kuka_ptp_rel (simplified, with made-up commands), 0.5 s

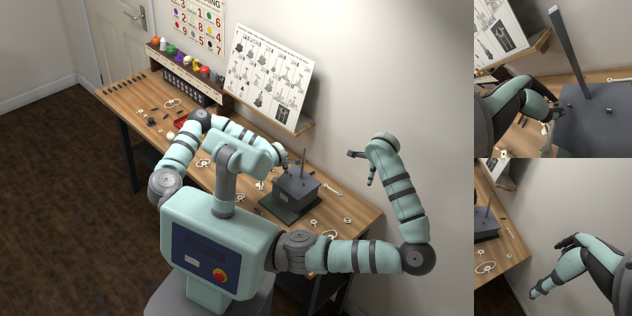R joints 86 103 -29 117 139 -115 81, 407 -329 416, 0 0 -100, 100 0 0, 61, tips 13 -11 103, 13 89 104, 5 37 63. L joints 103 38 -89 104 83 -96 154, 546 8 146, 13 -23 -97, -90 -43 -2, 5, tips 13 -26 104, 13 -52 105, 5 -37 56. Torso joints 211. Base. Camera -678 -455 1409, 64 36 -68, 50 -87 1

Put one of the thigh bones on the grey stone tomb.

R: PTP_REL {A1 -0.05, A2 0.00, A3 0.00, A4 -0.04, A5 -0.04, A6 0.05, A7 -0.07}
L: PTP_REL {A1 0.03, A2 -0.32, A3 -0.16, A4 -0.39, A5 0.03, A6 -0.21, A7 0.04}
L: GRIP(0.0)
L: SET_thumb({thumb_x -0.1, thumb_y 2.0, thumb_z 0.2})
L: SET_index({index_x -0.7, index_y -2.3, index_z 0.6})
L: SET_middle({middle_x 0.0, middle_y 0.0, middle_z 1.3})
